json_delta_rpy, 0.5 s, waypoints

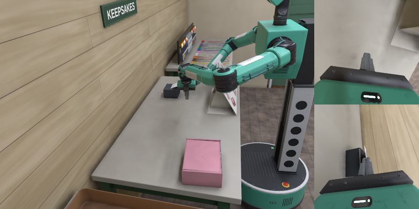R 634 -179 111, 80 58 -15, 16 3 99, 0. L 592 160 146, 0 -20 -98, -100 2 -1, 0. Base. Camera 461 1599 861, 20 -86 -46, -98 -19 -8

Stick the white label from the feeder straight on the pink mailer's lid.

{"right": {"position": {"x": 9.4, "y": -16.9, "z": 85.6}, "rotation": {"roll": -0.2, "pitch": -3.3, "yaw": 6.9}}, "left": {"position": {"x": 0.4, "y": 0.1, "z": -0.3}}}
